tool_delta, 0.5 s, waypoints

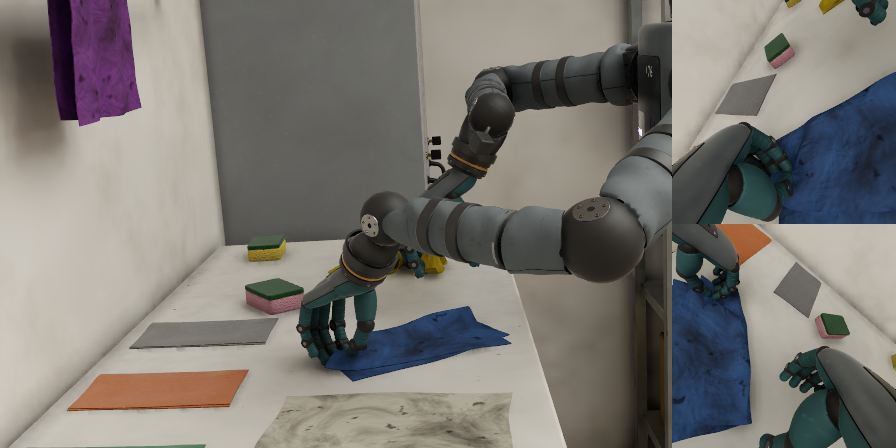R 133 317 1258, 14 99 -3, -98 14 17, 64, tips 15 7 124, 21 86 126, 4 86 125, -13 87 122, -28 89 109. L -12 388 1094, -1 100 2, 62 2 -79, 0, tips 17 -48 117, 20 -61 123, 4 -63 122, -13 -67 122, -28 -69 109. Camera 401, -2 19 98, 100 8 0

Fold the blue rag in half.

R500499500t500500500i500500500m500500500r500500500l500500500 L500500501500500500502t499507505i501503501m500502501r500508500l500508500
